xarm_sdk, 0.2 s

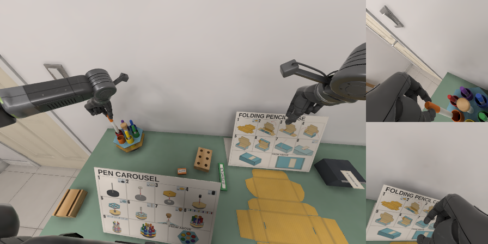R 400 -300 401, 0 0 -100, 91 -42 0, 11, tips 15 28 124, 15 66 125, 6 43 74, -10 40 66, -21 39 60. L 477 384 277, -1 -1 -100, -41 -91 1, 2, tips 15 -35 124, 16 -60 125, 6 -45 63, -10 -43 56, -22 -42 51. Base. Head 5 46. Camera 71 8 690, 69 6 -72, 9 -100 0
right.set_servo_cartesian([400.1, -299.7, 401.4, 179.9, -0.1, 64.9])
right.set_gripper_position(101)
right.move_thumb(15.0, 28.1, 124.1)
right.move_index(15.0, 65.7, 125.4)
right.move_middle(6.3, 43.3, 73.7)
right.move_ring(-9.9, 40.1, 65.9)
right.move_little(-21.5, 39.2, 59.6)
left.set_servo_cartesian([477.2, 383.5, 276.8, 179.3, 0.3, -24.5])
left.set_gripper_position(21)
left.move_thumb(15.3, -35.2, 124.1)
left.move_index(16.2, -60.2, 125.2)
left.move_middle(6.4, -45.0, 62.8)
left.move_ring(-10.0, -43.1, 55.8)
left.move_little(-21.8, -42.1, 50.9)
base.move(0.0, 0.0, 0.0)
head.move(5.0, 46.0)

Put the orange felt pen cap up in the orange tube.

right.set_servo_cartesian([400.3, -300.1, 401.5, 179.9, -0.1, 64.9])
right.set_gripper_position(97)
right.move_thumb(15.1, 28.0, 124.1)
right.move_index(14.9, 65.3, 125.3)
right.move_middle(6.4, 43.0, 73.5)
right.move_ring(-10.0, 40.0, 65.7)
right.move_little(-21.3, 39.3, 59.7)
left.set_servo_cartesian([477.2, 386.6, 242.4, 179.5, 0.2, -23.6])
left.set_gripper_position(1)
left.move_thumb(16.1, -45.3, 121.1)
left.move_index(17.0, -50.6, 122.0)
left.move_middle(6.4, -45.0, 62.7)
left.move_ring(-10.1, -43.4, 55.6)
left.move_little(-21.3, -41.7, 51.2)
base.move(0.1, 0.3, 0.0)
